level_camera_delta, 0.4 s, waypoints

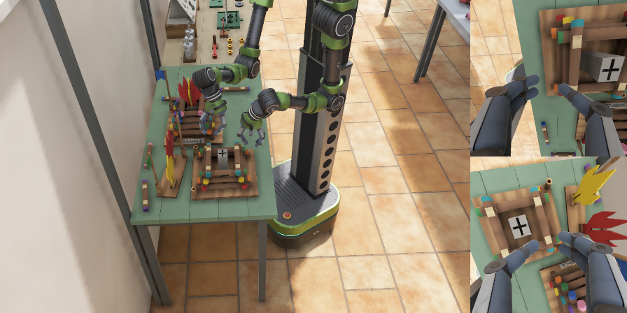R -150 1152 1314, -25 93 -27, -96 -22 14, 29, tips 0 -24 145, 12 23 146, -12 23 147. L 24 1191 1281, 0 100 0, -99 0 13, 30, tips 0 24 145, 12 -23 147, -12 -23 147. Base. Camera 2203, -3 71 71, 100 4 0

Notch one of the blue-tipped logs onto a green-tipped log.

R523502663486511510501t500500500i500500500m500499500 L500500500500500500499t500500500i500501500m500500500 B500500500
